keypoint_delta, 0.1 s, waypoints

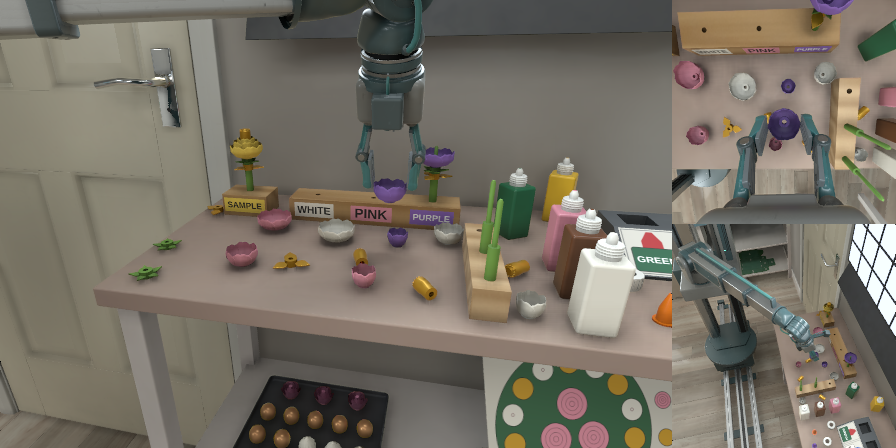R 67 152 532, 7 94 33, 98 0 -20, 43. Base. Camera 1077, -1 38 92, 100 1 0

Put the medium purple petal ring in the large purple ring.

R544471551516499501496499500 B500500500
